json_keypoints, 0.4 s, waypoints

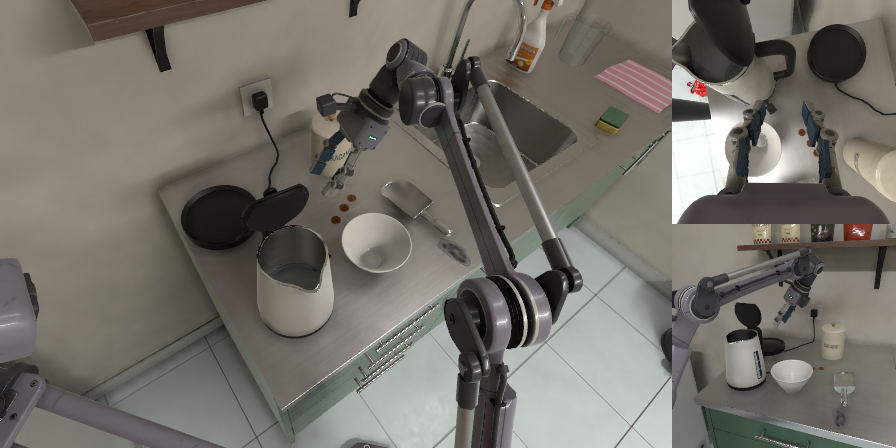R 457 287 1143, -32 44 -84, 84 54 -3, 50. Camera -10 217 1643, 59 5 -81, 16 -98 6
{"arm": {"points": [495.0, 234.4, 1243.5, 427.6, 268.3, 1143.9, 486.1, 306.2, 1141.7]}}

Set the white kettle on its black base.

{"arm": {"points": [509.8, 260.1, 1223.8, 439.9, 289.6, 1124.5, 493.2, 334.7, 1124.9]}}
